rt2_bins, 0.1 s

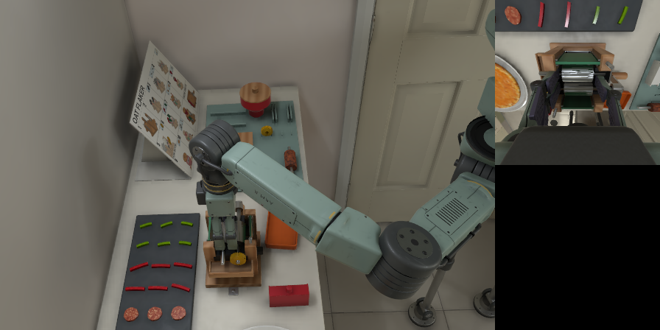R 764 -32 875, 0 0 -100, -17 -99 0, 62. Camera 781 599 1728, -8 -68 -73, -98 17 -5

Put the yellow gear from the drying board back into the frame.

0 128 128 134 128 128 128 110
